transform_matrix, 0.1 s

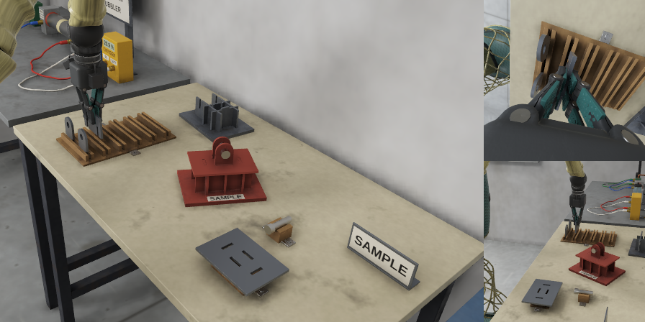R 652 -1 96, 0 0 -100, 92 -39 0, 6. Base. Camera -286 -851 708, 79 34 -51, 44 -90 8
matrix: 0.395 0.919 -0.001 0.652 0.919 -0.395 -0.001 -0.001 -0.002 -0.001 -1.000 0.096; gripper: 0.006
base: 0.000 0.000 0.000

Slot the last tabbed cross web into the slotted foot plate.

matrix: 0.491 0.871 -0.002 0.672 0.871 -0.491 -0.003 -0.012 -0.003 0.000 -1.000 0.129; gripper: 0.000
